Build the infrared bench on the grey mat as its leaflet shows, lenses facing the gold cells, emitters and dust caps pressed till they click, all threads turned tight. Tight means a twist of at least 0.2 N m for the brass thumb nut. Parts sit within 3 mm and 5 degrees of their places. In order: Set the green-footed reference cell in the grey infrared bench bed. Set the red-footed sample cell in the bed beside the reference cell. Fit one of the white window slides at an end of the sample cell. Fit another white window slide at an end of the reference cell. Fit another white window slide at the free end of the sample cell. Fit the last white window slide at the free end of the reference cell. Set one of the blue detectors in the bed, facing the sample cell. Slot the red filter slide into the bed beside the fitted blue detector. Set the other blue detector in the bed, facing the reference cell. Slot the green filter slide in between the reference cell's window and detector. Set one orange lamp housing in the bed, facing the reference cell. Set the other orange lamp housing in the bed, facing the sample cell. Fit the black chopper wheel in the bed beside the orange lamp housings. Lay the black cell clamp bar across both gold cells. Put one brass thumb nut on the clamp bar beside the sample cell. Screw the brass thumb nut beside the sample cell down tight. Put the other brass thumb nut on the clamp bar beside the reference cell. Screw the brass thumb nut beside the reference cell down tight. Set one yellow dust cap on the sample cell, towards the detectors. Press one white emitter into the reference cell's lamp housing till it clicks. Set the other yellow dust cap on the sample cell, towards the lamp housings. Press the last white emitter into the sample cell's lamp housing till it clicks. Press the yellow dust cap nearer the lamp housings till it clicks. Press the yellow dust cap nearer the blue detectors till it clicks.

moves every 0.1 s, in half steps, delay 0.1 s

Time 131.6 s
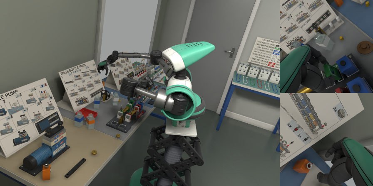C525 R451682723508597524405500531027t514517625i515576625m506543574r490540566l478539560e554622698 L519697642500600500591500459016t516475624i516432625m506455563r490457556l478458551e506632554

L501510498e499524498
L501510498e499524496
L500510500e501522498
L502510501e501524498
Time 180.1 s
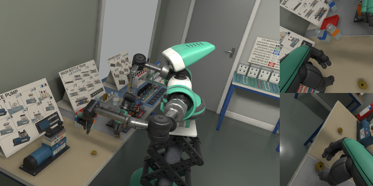C525 R503708553500600501459501409031t515524624i524569625m507570625r490540566l479540559e519623652 L459685515500600499536499407025t515473625i524434626m507434626r490460566l479461559e541631459

R499508504
R499510504498500499500
R501510504e500518506
R501512502e500524508
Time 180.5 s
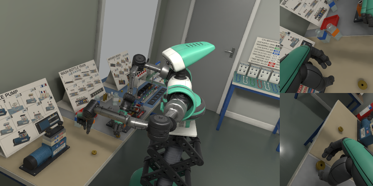C525 R503710554500600500459500409031t515524624i524569625m507570625r490540566l479540559e519625653 L459685515499600499536500407025t515473625i524434626m507434626r490460566l479461559e541631460

R499512502e500526508
R500512500e500524506
R500510500e499516502
R500512500e499512502
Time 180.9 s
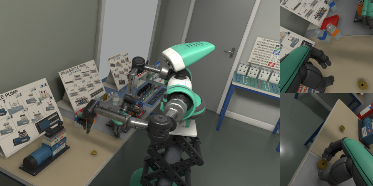C525 R503713554500600500460500409031t515524624i524569625m507570625r490540566l479540559e519630654 L459685515500600499536499407025t515473625i524434626m507434626r490460566l479461559e541631460

R502512501
R500510500
R499512502
R500512500
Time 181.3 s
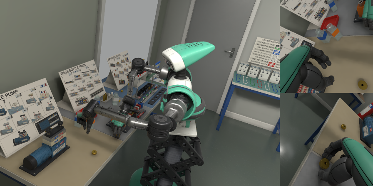C525 R503715554500600500459500409031t515524624i524569625m507570625r490540566l479540559e519632654 L459685515499600499536500407025t515473625i524434626m507434626r490460566l479461559e541631460

R502510501
R502500501t500501501
hold
Rt501500501
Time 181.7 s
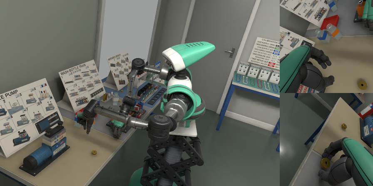C525 R503715554500600500459500409031t514524625i524569625m507570625r490540566l479540559e519632654 L459685515500600499536499407025t515473625i524434626m507434626r490460566l479461559e541631460

hold
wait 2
R500500500t501506500i500496500m500495500
R500498500t501507500i500490500m500490500
Ri500495500m500495500
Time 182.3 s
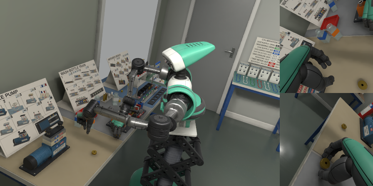C525 R503715554500600500459500409023t515528625i524565626m507566626r490540566l479540559e519632654 L459685515500600499536499407025t515473625i524434626m507434626r490460566l479461559e541631460

Ri500495500m500502500
Rt501511497i499497499m499496498
Rt502519494i499492497m499490496r500500497l500500497
Rt502519494i499491497
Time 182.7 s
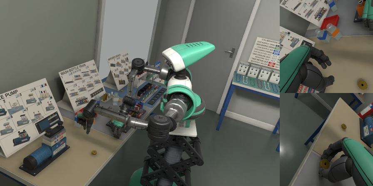C525 R503715554500600500459500409019t515530625i524564626m506564625r490540565l479540559e519632654 L459685515500600499536499407025t515473625i524434626m507434626r490460566l479461559e541631460

R500496500t501517495r500500497
R503478503i498491497r500500497l501500498
R505458506l501501498
R504442507r500500497l501501498
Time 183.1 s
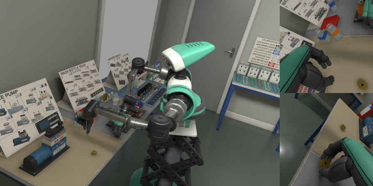C525 R504711554500600500459500409018t515530625i524563625m506564625r490540561l479540555e519629655 L459685515500600499536500407025t515473625i524434626m507434626r490460566l479461559e541631460

R506436508r500500497l500500498
R506434508t501519493i498491497m500490496l500500498e511452514
R506434508t501521492i498490497m500489496r500501498l500500498
R506432508t502523491i498488496m500488495
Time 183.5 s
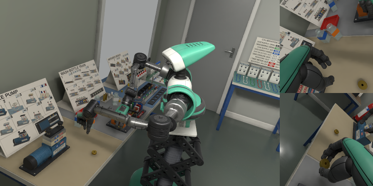C525 R505697556500600500459500409018t515531624i524563625m506564625r490540558l479540553e522620658 L459685515500600499536500407025t515473625i524434626m507434626r490460566l479461559e541631460

R506434508r499501498l500501499
R507444506r499501499l500501499
R503454505t501522492
R501472502
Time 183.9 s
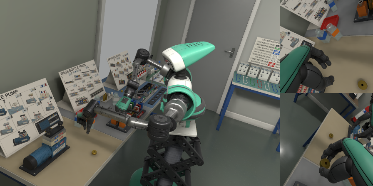C525 R506685557500600500459500409017t515531624i524563625m506564625r490542557l478541551e524614662 L459685515500600499536499407025t515473625i524434626m507434626r490460566l479461559e541631460

Rr500502499
hold
hold
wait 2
B498494500
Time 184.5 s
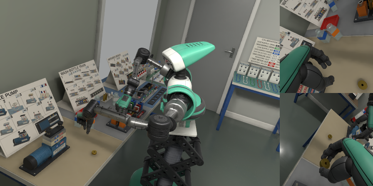C525 R506684558500600500460500409017t515531624i524563625m506564625r490543556l478541551e524614662 L459685515500600499536499407025t515473625i524434626m507434626r490460566l479461559e541631460

B495485500
B492473500
B490464501
B487456501
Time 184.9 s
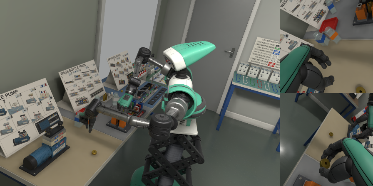C525 R511684569500600500460500408017t515531624i524563625m506564625r490543556l478541551e529614671 L464685527500600499536500407025t515473625i524434626m507434626r490460566l479461559e546631469

R503498505t501519494i498489497m500489496 B485451501
Rt501515495i498491497m500491496 B484448500
Rm500491497 B485449501
B486451501
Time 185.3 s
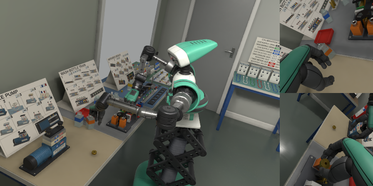C525 R520684587500600500460500408018t515530624i524562625m506564625r490543556l478541551e538614691 L473685545499600499536499407025t515473625i524434626m507434626r490460566l479461559e556631489

Rm500492497 B487456500
B489464500
B492473500
B495484500
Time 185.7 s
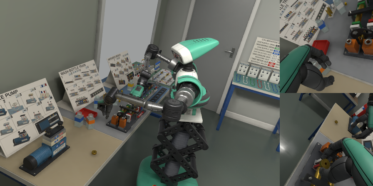C525 R527684603500600500460500408018t515530624i524562625m506564625r490543556l478541551e545614706 L480685560499600499537499407025t515473625i524434626m507434626r490460566l479461559e563631504

hold
hold
L497490476500492500500 B500500500
L494476457500482500500t500503500i500497500m500497500
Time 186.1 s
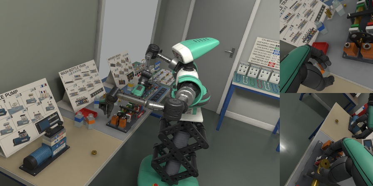C525 R527684603500600500460500408018t515530624i524562625m506564625r490543556l478541551e546614708 L480685559500600499539499408025t515473625i524434626m507434626r490460566l479461559e564631505

L494474431500472500500
L492486408500462500500
L487502390502456501500
L487514385502454501500
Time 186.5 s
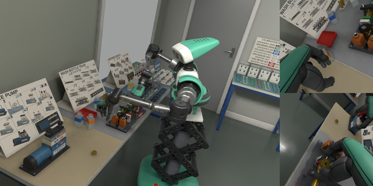C525 R528684604500600500460500408018t515530624i524562625m506564625r490543556l478541551e546614708 L478682538500600500564500423030t515476625i524431626m507431626r490460566l479461559e572632502

L487524390500456500500
L488534394500456500500
L488548400500458500500
L490562409500462500500
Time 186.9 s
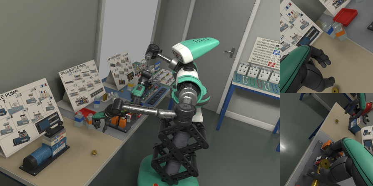C525 R528684604500600500460500408018t515530624i524562625m506564625r490543556l478541551e546614708 L475689519500600501583500444030t515476625i524431626m507431626r490460566l479461559e577634501

L491578426500470500500
L493586446500478500500
L497576470498488501500
L500556487
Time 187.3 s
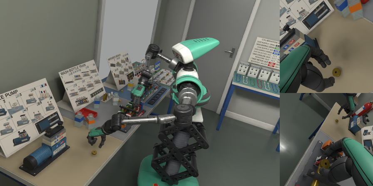C525 R528684603500600500460500408018t515530624i524562625m506564625r490543556l478541551e546614708 L474705507500600501591500459030t515476625i524431626m507431626r490460566l479461559e575635501

L501528498
L500510500
L500500500500498500500
hold
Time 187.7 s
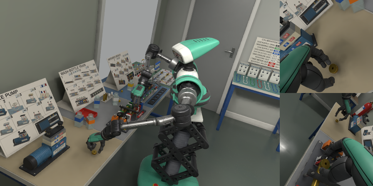C525 R528684603500600500460500408018t515530624i524562625m506564625r490543556l478541551e546614708 L474709506500600500592500460030t515476625i524431626m507431626r490460566l479461559e574636501

L500498500500500500500
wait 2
L501500502
L498502506
L498504508
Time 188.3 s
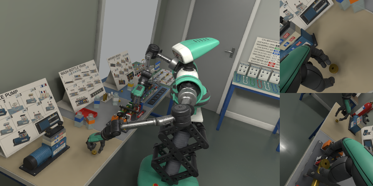C525 R528684603500600500460500408018t515530624i524562625m506564625r490543556l478541551e546614708 L474709506500600500591500460030t515476625i524431626m507431626r490460566l479461559e574636501

L495504509
L495504511
L497506510
L498510506
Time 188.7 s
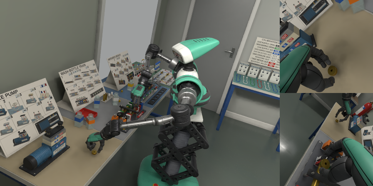C525 R528684603500600500460500408018t515530624i524562625m506564625r490543556l478541551e546614708 L472710508500600500591500459030t515476625i524431626m507431626r490460566l479461559e573636502

L499510504
L499510502
L500510500
L501510498
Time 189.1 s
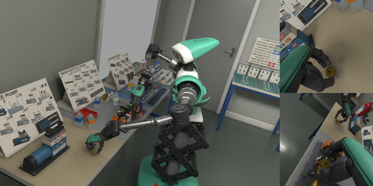C525 R528684603500600500460500408018t515530624i524562625m506564625r490543556l478541551e546614708 L472713509500600500591500460030t515476625i524431626m507431626r490460566l479461559e572636502

L500510500
L500512500
L500512500
L500510500
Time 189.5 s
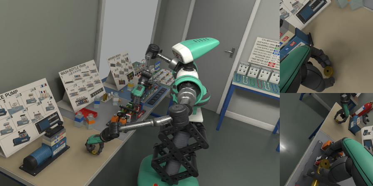C525 R528684603500600500460500408018t515530624i524562625m506564625r490543556l478541551e546614708 L472716509500600501591500460031t515476625i524431626m507431626r490460566l479461559e571637502

L500500500
hold
L500500500
Lt500499500
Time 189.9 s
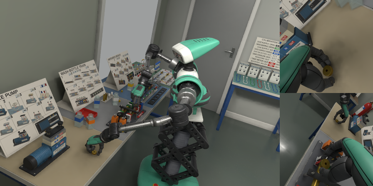C525 R528684603500600500460500408018t515530624i524562625m506564625r490543556l478541551e546614708 L472716509500600500591500460031t515476625i524431626m507431626r490460566l479461559e571637502

hold
Rt500516495m500491496
Lt500498500i500502500m500502500
R503506509 L500498500t500494500i500506500m500506500
R510516522501500502500 Li500506500
